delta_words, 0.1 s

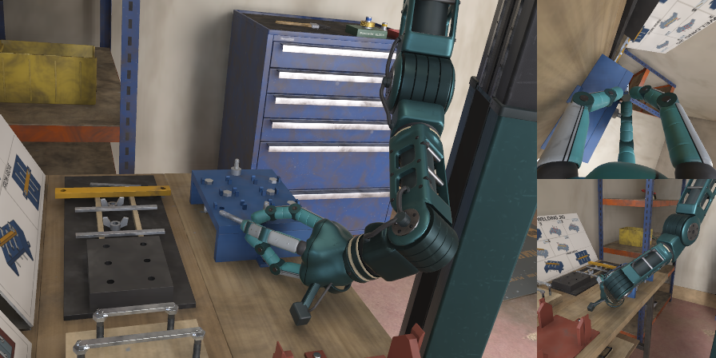R 30 376 682, -85 4 52, -6 -100 -3, 13, tips 0 -15 152, 13 7 153, -13 8 153. Base. Camera 442, 5 40 92, 99 -13 0

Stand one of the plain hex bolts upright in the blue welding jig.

R right 0 close 13t500508496i489494493m512493493 B500500500
